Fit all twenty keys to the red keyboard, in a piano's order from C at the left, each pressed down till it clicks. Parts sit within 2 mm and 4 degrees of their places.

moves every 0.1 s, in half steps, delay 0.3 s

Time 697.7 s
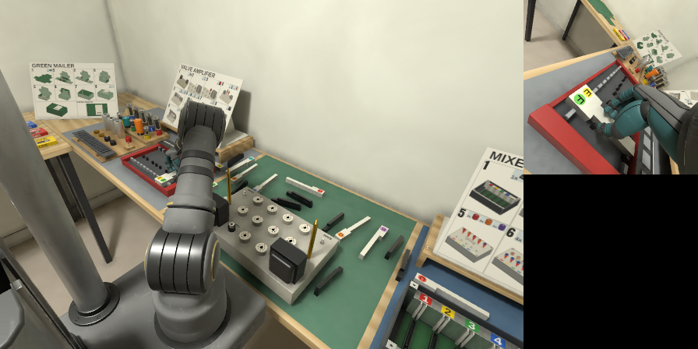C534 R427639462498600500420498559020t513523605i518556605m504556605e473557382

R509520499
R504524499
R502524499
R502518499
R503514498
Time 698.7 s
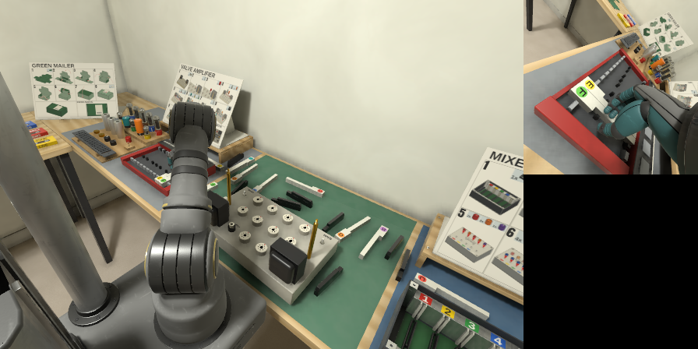C534 R431640461507600494423509563019t513523605i518554605m504555605e469557382

R502476499
R506458498i500503501m500502500
R521426492i500501500
R546408482500502500500i500499500m500500499
R584416467501504502500m500499500
R623440451501506502500e552432438
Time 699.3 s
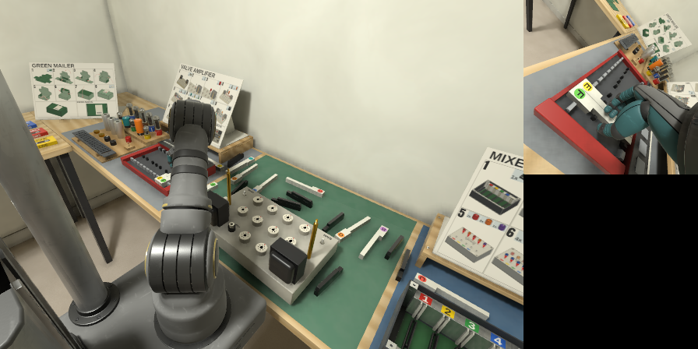C534 R431637461507600494423509563022t513523605i518557606m504557606e469556381

R658468439501508502500
R679486431501510502500
R690496425501510502500
R693498423502510503500
R695500422502510503500
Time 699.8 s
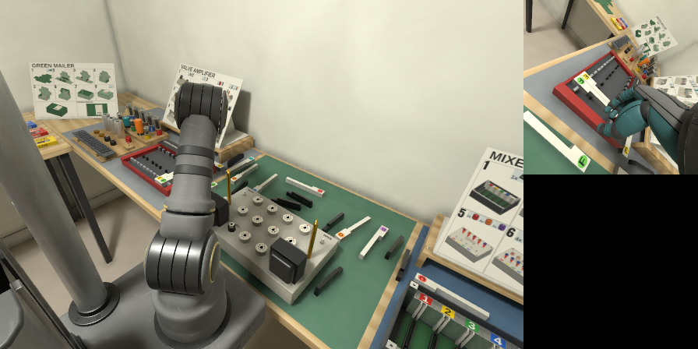C534 R446624455506600495425508565021t513523605i518556606m504556605e477545371

R695500422502510503500
R696500423501510502500
R696500423500510503500
R696500423500510503500
R694500424501510502500e555514480
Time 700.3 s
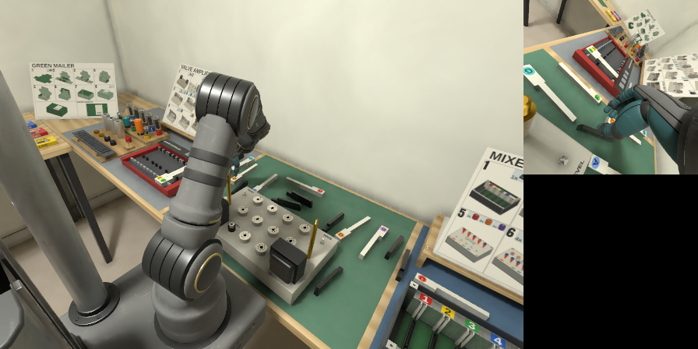C534 R486624440504600497429505571021t513523605i518556606m504556605e490538359

R695500422501510502500e558520485
R693500423501510502500
R695500422501510502500
R696500423501510502500
R696500423504510502500
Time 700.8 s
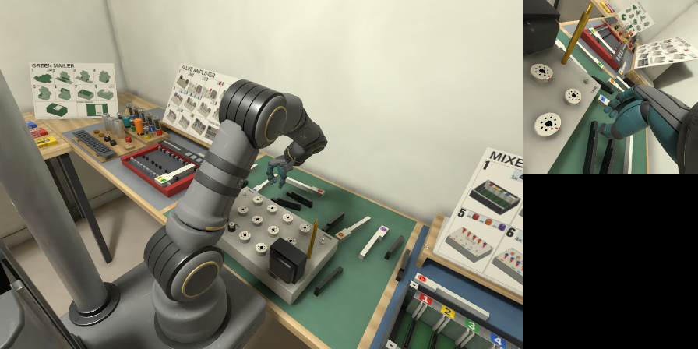C534 R523624425502600498434503575021t513523605i518556606m504556605e501539353

R692500424504510502500
R680506428503510500500
R658516436503508500500
R620548451
R582578466500504500500
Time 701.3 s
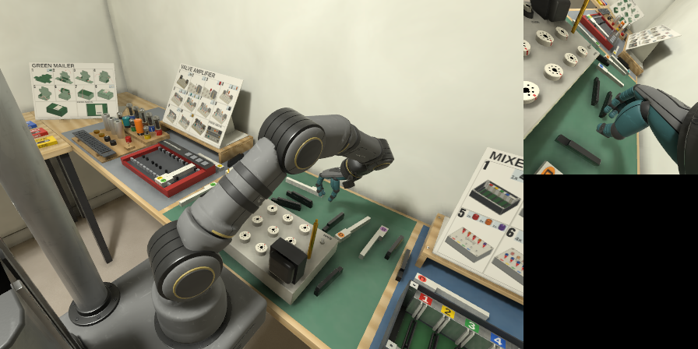C534 R560624411500600499439501579021t513523605i518556606m504556605e516549352

R543586481
R521574492
R508546497
hold
R500508500
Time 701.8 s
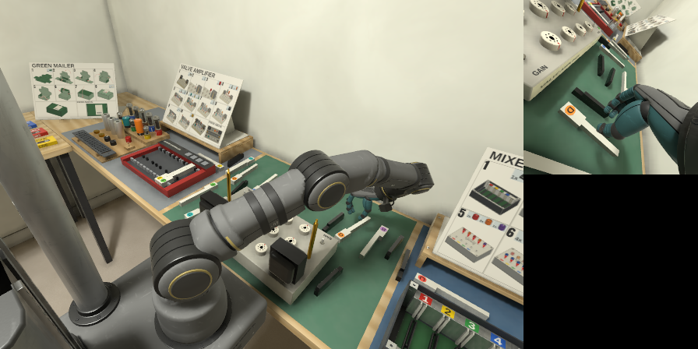C534 R580635403499600500442500581021t513523605i518556606m504556605e530567351

hold
hold
hold
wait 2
R498500501
hold
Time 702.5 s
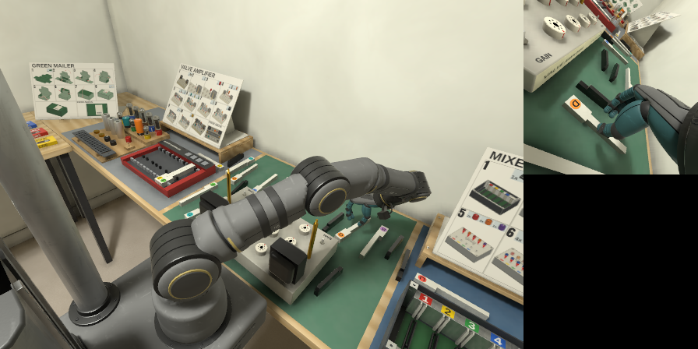C534 R580639403500600500442500581021t513523605i518556606m504556605e531571351

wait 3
R500516503
R501532504500498500500
R501546504
R501548504
R500540503
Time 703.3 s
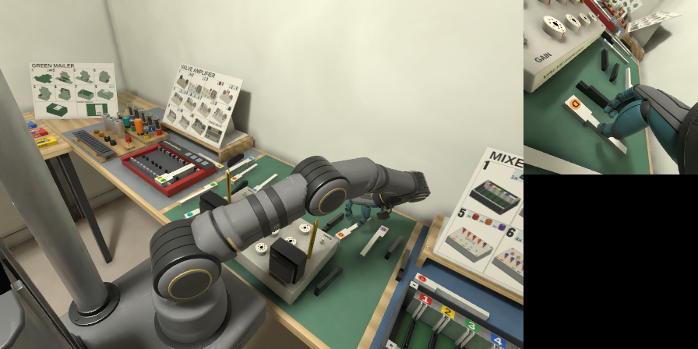C534 R580640403500600500442500581021t513523605i518556606m504556605e531571351

R500530503
hold
R500508500
hold
hold
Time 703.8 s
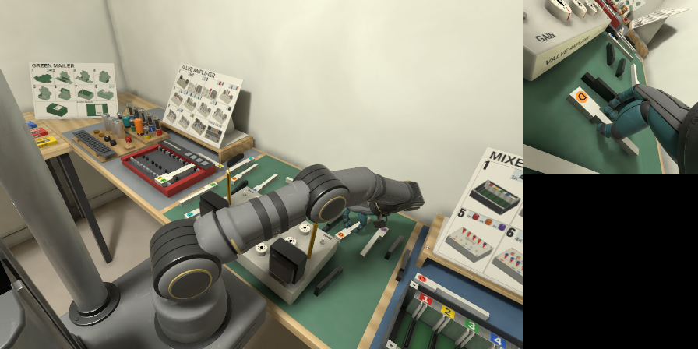C534 R580647404500600500441500581021t513523605i518556606m504556605e532576352

hold
Rt501512499i501493500m500492500
hold
Ri500492499
Rt501508499i499491498m500495499
Rt501513498i499490498m500493498
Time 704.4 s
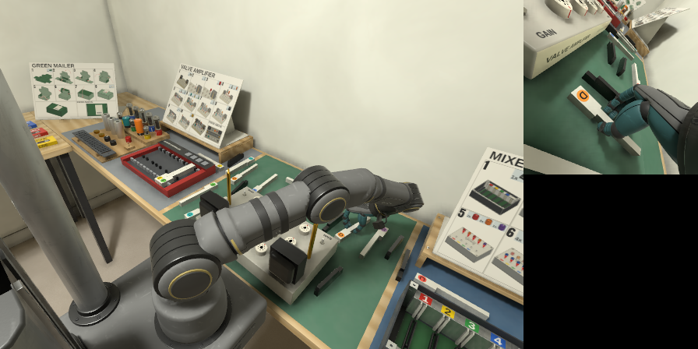C534 R580649404500600500441500581012t513528604i518553606m504552606e532576352

Rt501516496i499490497m500491497
Rt501520493i499489496m500490495
Rm501489494
Rt500520493m501489494
hold
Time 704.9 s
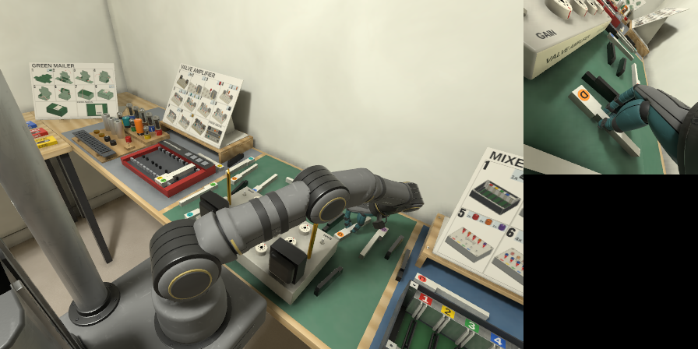C534 R580648404500600500441500581008t513530606i518550607m503549606e532576352

hold
R500488500
R498466501
R486420505
R469376512500498500500
R434348528500496500500e441382500
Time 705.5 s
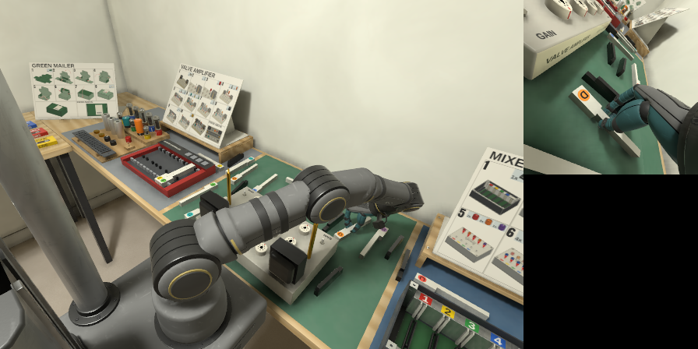C534 R580648404500600499441500581007t513529606i518549606m503549606e532576352

R394348541500494500500
R356384557500492500500
R329426566500492500500
R313464572500490500500
R307486574498490501500
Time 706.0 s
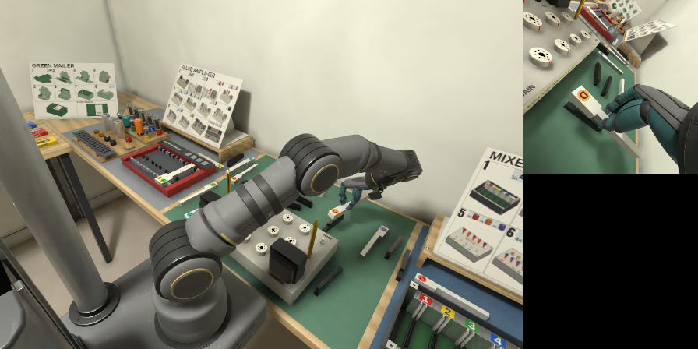C534 R570625408500600500440501580007t513529606i518549606m503548606e525560352

R306494576498490501500
R306498576498490501500
R306498576500490500500
R306500576501490502500
R306500576501490502500
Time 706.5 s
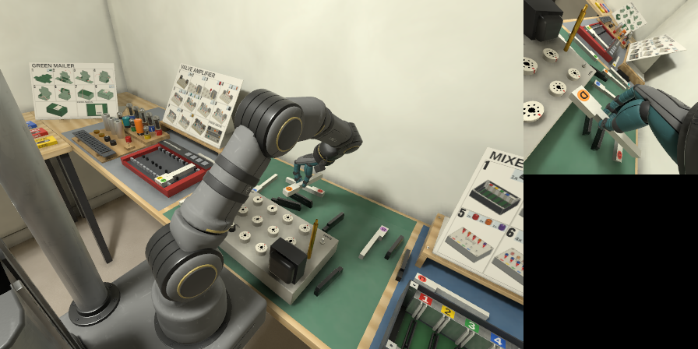C534 R535618422501600499435501576007t513529606i518549606m503548606e507542352

R308500576500490500500
R308498576500490500500
R308498576500490500500
R307498577501490502500
R307498577501490502500
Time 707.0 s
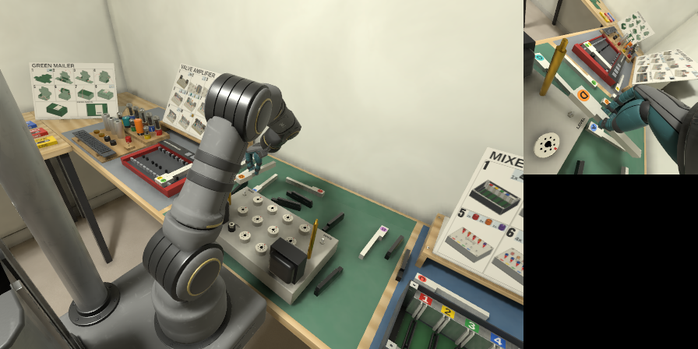C534 R498618437501600499430501572007t513529606i518549606m503548606e495537354

R307498577501490502500e438530564
R306498576500490500500
R307498574500490500500
R310500575500490500500
R324504570501490502500
